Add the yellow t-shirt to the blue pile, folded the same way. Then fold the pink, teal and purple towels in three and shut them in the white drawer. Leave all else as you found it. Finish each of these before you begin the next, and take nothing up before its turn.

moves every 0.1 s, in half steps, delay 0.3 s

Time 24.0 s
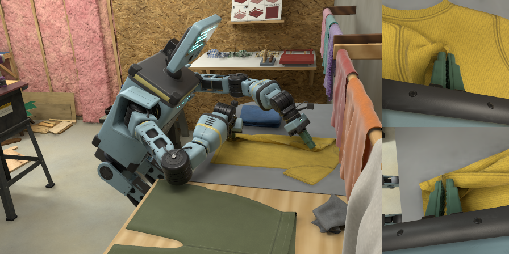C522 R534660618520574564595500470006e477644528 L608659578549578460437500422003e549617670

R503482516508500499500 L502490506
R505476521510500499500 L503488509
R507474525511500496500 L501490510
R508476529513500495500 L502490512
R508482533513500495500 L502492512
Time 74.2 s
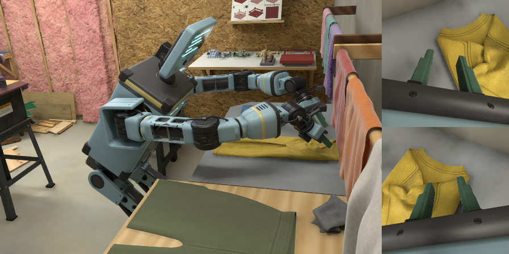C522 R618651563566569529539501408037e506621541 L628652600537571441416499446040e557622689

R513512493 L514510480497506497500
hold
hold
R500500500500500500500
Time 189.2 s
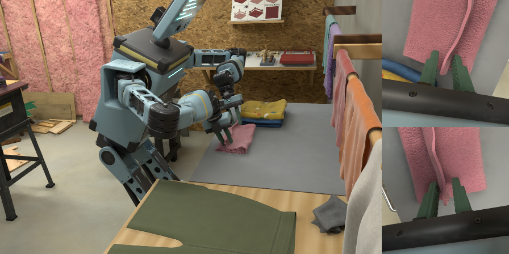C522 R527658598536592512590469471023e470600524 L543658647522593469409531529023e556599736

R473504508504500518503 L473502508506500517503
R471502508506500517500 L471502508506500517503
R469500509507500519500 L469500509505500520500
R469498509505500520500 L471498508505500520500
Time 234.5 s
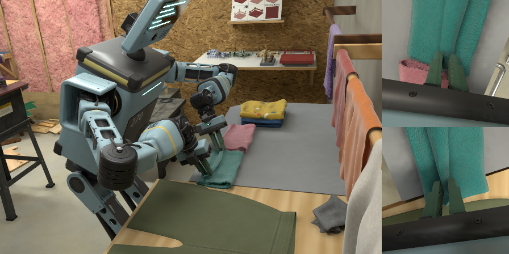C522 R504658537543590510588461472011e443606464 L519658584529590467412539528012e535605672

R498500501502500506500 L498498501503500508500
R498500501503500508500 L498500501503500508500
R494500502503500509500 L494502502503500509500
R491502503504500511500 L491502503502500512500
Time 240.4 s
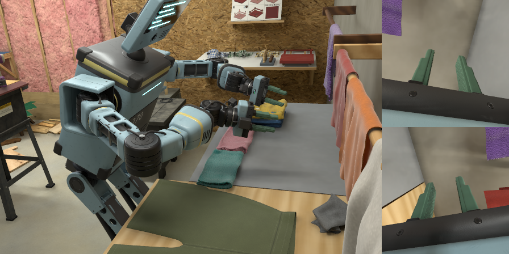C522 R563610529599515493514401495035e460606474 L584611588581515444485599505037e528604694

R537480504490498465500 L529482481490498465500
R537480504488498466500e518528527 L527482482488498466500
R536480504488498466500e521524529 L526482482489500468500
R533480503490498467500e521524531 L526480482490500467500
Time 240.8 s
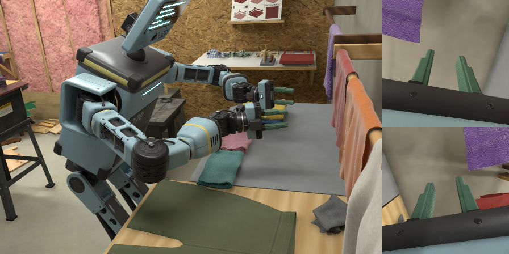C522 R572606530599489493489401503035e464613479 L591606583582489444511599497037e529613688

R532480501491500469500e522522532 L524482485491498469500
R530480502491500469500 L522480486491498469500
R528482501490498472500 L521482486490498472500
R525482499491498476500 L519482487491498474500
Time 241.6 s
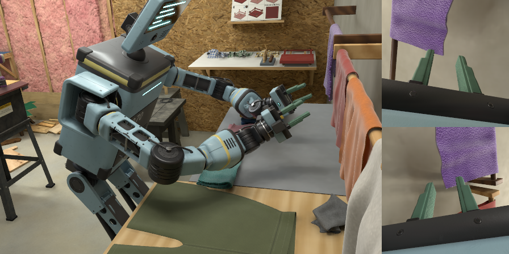C522 R586598530585447500448416516035e474620493 L601598576569447451553583483037e530622672

R508492499499498490500 L504494494497500491500
R503498501499500496500
hold
hold
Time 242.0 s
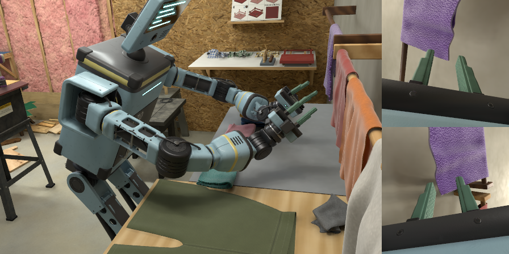C522 R589596530577436503437425519035e478619498 L604596574561436454564575480037e531622666

hold
hold
R511498494 L508494497499500498500
R521496488499500498500 L517488494499500496500
R529490487499500496500 L523484492499500496500
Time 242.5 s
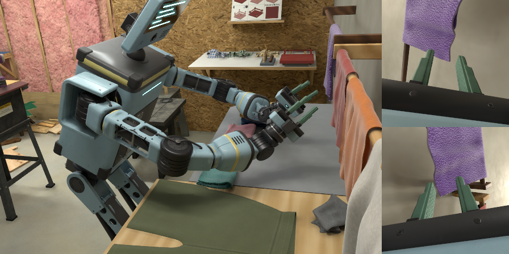C522 R589596530576435503436426520035e478619498 L603596574561436454564575480037e531622666

R533488486498502494500 L526482489499500496500
R535484485498502494500 L526478491498500494500
R535482485 L528476490
R531476487499500498500 L528474490499500498500
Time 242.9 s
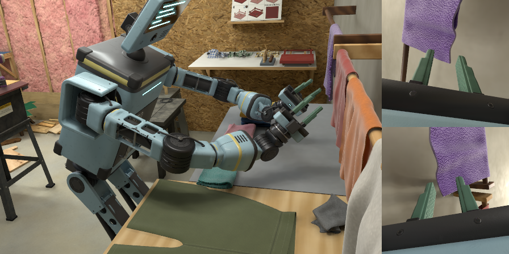C522 R595594527574433504434428521035e482616503 L608592573559433454566572479037e532619661

R528476490 L526472491
R524474491 L523476492
R519478493 L519480493
R509486497 L509488497
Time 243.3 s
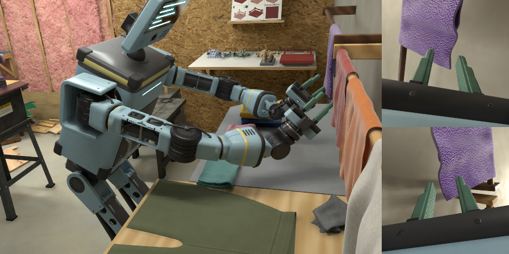C522 R602589525573432504432429521035e487611512 L614587570557431455568570478037e533615654

hold
hold
hold
L500500500500500500497
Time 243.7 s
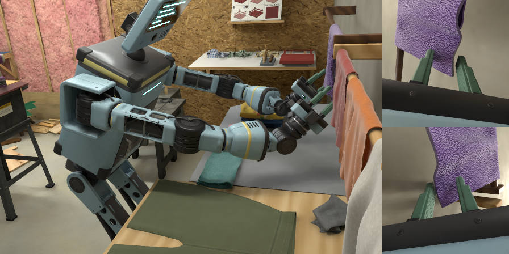C522 R604586524573432504433429521035e489609515 L616584569557432455567571479037e534613652

R500500500500500500466 L500500500500500500464
hold
hold
hold
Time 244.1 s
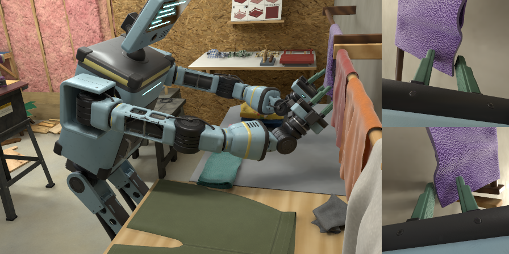C522 R604586524573432504433429521020e489609515 L616584570557432455567571479013e534613652

hold
hold
hold
hold
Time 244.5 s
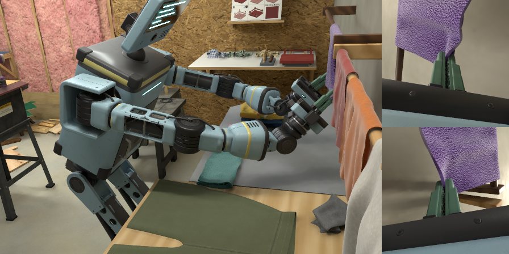C522 R605586524573432504433429521003e489609515 L616584570557432455567571479003e534613652

hold
hold
hold
hold
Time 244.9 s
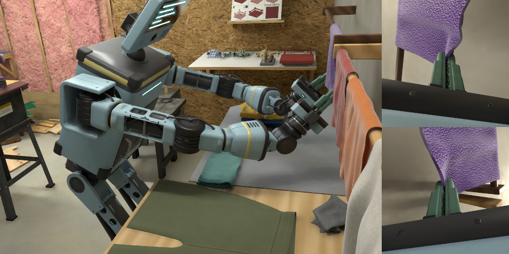C522 R605586524573432504433429521003e489609515 L616584570557432455567571479003e534613652

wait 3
R487496505502500506500 L489498504501500504500
R474490509503500509500 L476492509503500509500
R461484510504500511500 L465488510505498513500
R458482513503498514500 L462484512505498513500
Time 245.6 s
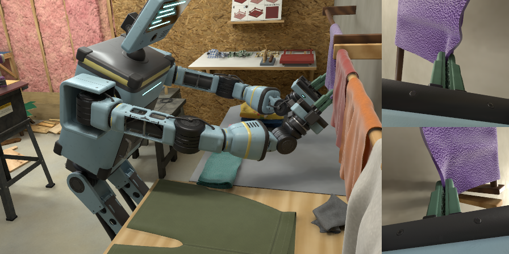C522 R604586524574433503434428521003e488610512 L615584570558432455567572479003e534614654

R456480514503498514500e463502437 L460484514505500513500e497504550
R454478514503498516500e465498444 L459482515503500516500e497498550
R450474516506498517500e467496450 L457480515504500518500e498494547
R448472516506498517500e469490454 L454478514507500519500e497486546
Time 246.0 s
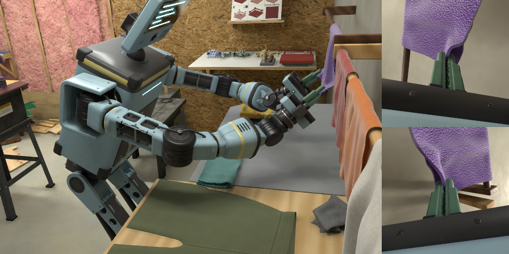C522 R594582527581442502443420518003e480612497 L606580573566441453558580482003e533616665

R448470516505498520500e472478457 L452474515507500521500e498474543
R448470516506498523500e475464460 L452472515506500523500e501464540
R448470516508500529500 L452472515508500527500e503452537
R450468514509500531500 L452470515509502531500
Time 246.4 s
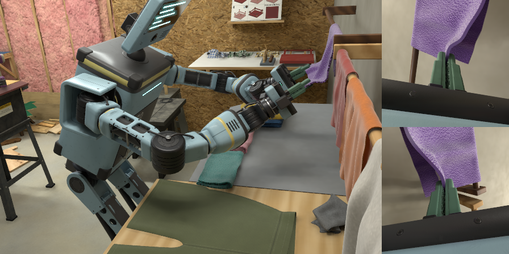C522 R584576530588452501452413514003e473609486 L597576576573452451547587486003e533613676

R450464514510498533500 L452464515510502533500
R450466516510498535500 L452464515510502535500
R448464516511500536500 L450462516511504536500
R448466514511500536500 L450462516511504536500
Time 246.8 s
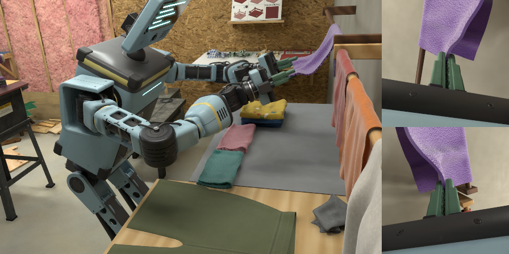C522 R573569533596472499472404508003e468597479 L587569579580472448528596491003e533602683

R450468516511500536500 L450464516511504536500
R452470513511498536500e485424499 L452468513511504536500
R452474513511498536500 L452472513511502536500
R452476515510500535500 L452476513510502535500e493438498
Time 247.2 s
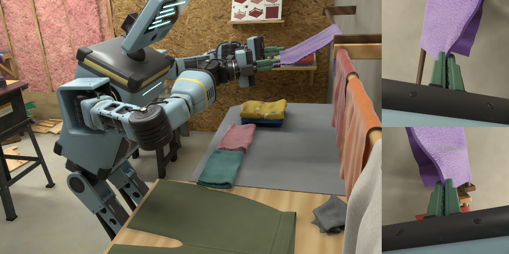C522 R561561537600497498497400500003e465582476 L576561583583497444503600499003e532588687

R452480515510500535500 L453478512510502535500
R454482514510500535500 L456480514510502535500
R456482514510498535500 L455482512510502533500
R458484513511498532500 L457484511510500533500
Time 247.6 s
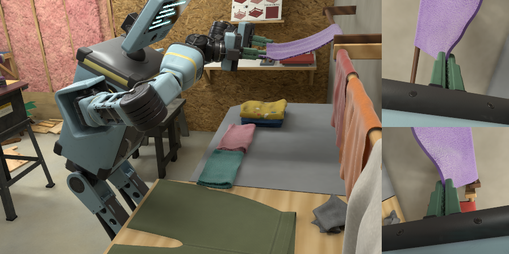C522 R549555540597525500525404492003e462569477 L564555587579525444475596508003e531575687

R460486512511500530500 L460486512509500531500
R462488512508500529500 L461488510508502529500
R464488513508500527500 L464488511508502527500
R468490511509500524500 L465490510509500526500
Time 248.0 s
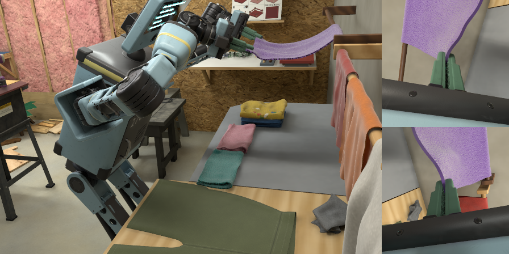C522 R541552543590544503544411486003e461562480 L556552589572544446456589514003e530567684

R470490511508500523500 L469492507509500524500
R473492508508500523500 L473494508505500521500
R477494506507500519500e497480510 L477494506505500520500
R481496507505500515500 L481496507504500518500
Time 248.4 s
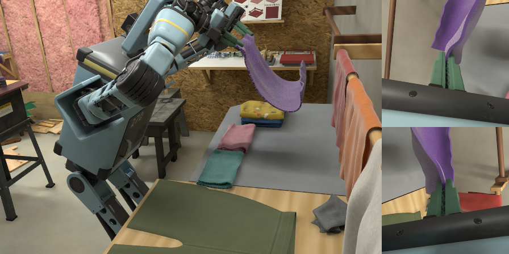C522 R533549545579561507561423480003e462556483 L548550591560562449438576520003e529561681

R488498502503500509500 L487498505503500509500
hold
R500500500501500502500
L502500499501500502500
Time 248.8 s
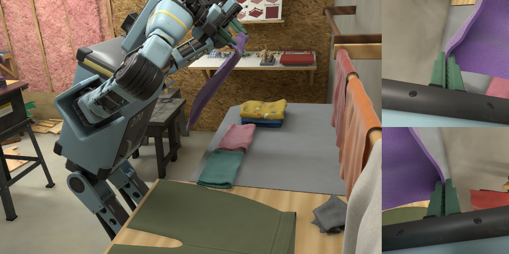C522 R530549546573568509568430478003e461554484 L544549593554568451432570522003e528559679

hold
hold
hold
hold
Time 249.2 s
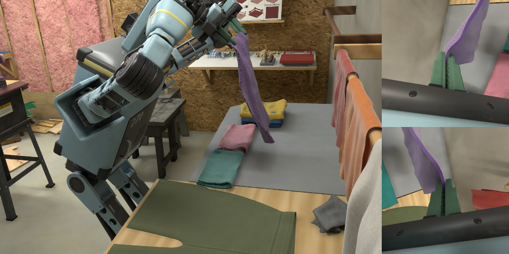C522 R530549546572568509568431478003e462553484 L544549592554569451431569522003e528559679

hold
hold
R511502496497500499500 L511502496499500496500
R524504491496500495500 L523504492498500494500
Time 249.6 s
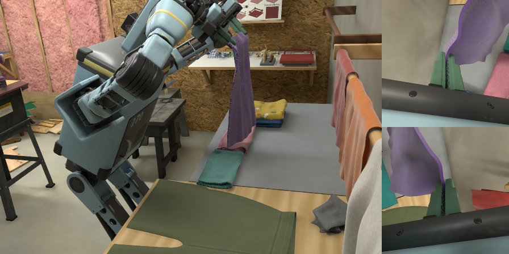C522 R530549546572568509568430478003e461553484 L544549592554569451431569522003e528559679

R533506490497500492500 L532506489499498492500
R536506487497502491500 L536506487499498490500
R539508484496502489500 L538506487498498488500
R541508485495500487500 L542506487495498487500e503510503
